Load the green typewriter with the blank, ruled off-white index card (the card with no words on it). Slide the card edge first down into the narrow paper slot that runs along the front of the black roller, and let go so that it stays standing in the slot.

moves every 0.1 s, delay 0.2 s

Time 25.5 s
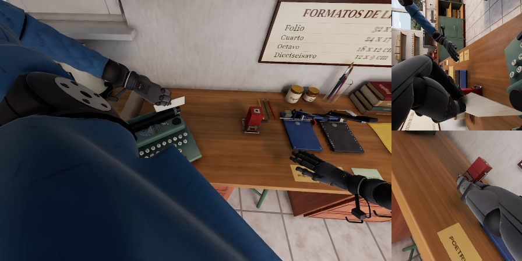C553 R609652313490598517450481585028t558603574i533642597m506653602r478644597e602559237 L466606375554573542427515567000t517461623i524451624m506455564r486457556e398513334

L466504508484496496500
L474505505486496497500
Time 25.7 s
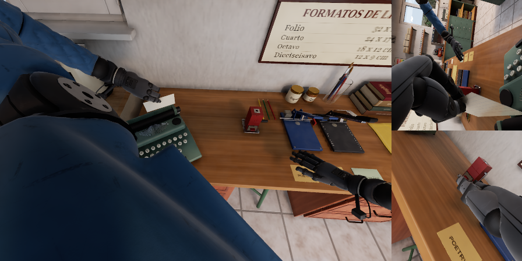C553 R609652312490598517450481585028t558603574i533642597m506653602r478644597e602559237 L454606379555577532425529560000t517461623i524451624m506455564r486457556e399515335

L480506503490497498500
L484507502494498499500
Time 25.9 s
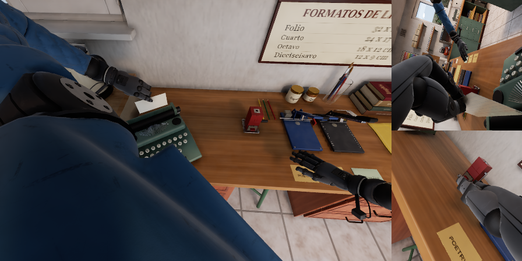C553 R609652312490598517450481585028t558603574i533642597m506653602r478644597e602559237 L449607380556578527425535556000t517461623i524451624m506455564r486457556e400519337

L489506501497499499500
hold
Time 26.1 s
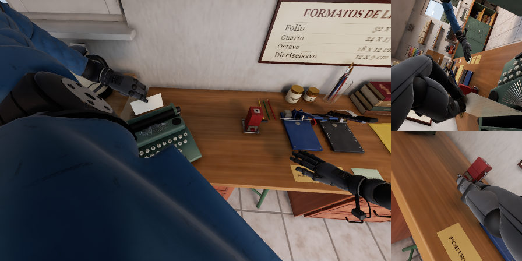C553 R609652312490598517450481585028t558603574i533642597m506653602r478644597e602559237 L444609381557579522424541551000t517461623i524451624m506455564r486457556e400521339

hold
hold
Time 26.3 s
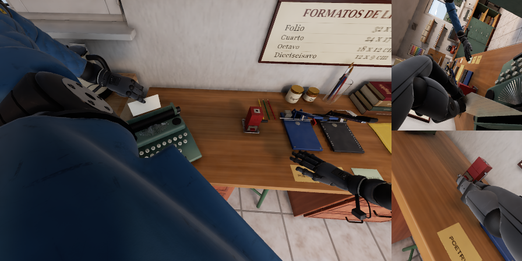C553 R609652312490598517450481585028t558603574i533642597m506653602r478644597e602559237 L443610381558579521424542550000t517461623i524451624m506455564r486457556e401523339

hold
hold
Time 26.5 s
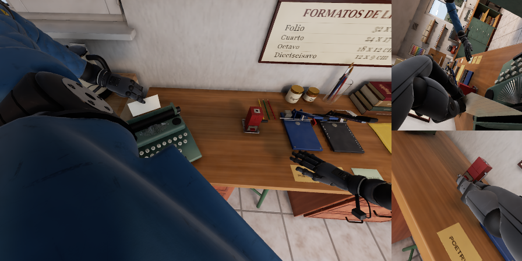C553 R610652312490598517450481585028t558603574i533642597m506653602r478644597e602559237 L443610381557579521424541550000t517461623i524451624m506455564r486457556e400523339

L500498498
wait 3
L501502498
L502506497500499500500
